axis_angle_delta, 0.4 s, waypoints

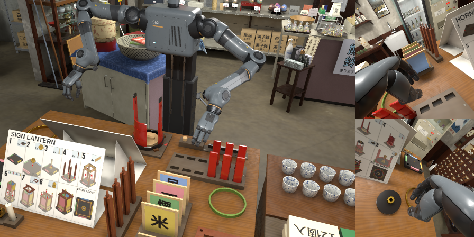R 495 -372 208, 0 0 -100, 94 -34 0, 17, tips 17 30 123, 25 64 125, 6 63 125, -13 40 67. L 596 338 196, 14 -25 -96, -99 -10 -11, 22, tips 17 -28 123, 25 -66 125, 6 -66 124, -13 -40 67. Base. Camera 1619 616 938, -81 -29 -51, -36 93 4

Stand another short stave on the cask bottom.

right position: 0.0 0.0 0.0; gripper: 1.7; thumb: 0.0 0.0 0.0; index: 0.0 0.1 0.0; middle: 0.0 0.0 0.0; ring: 0.0 0.0 0.0
left position: -0.2 8.2 -0.7; rotation: -0.14 0.99 -0.03 2.8; gripper: 2.2; thumb: 0.0 0.0 0.0; index: 0.0 0.0 0.0; ring: 0.0 0.0 0.0
base: 0.0 0.0 0.0
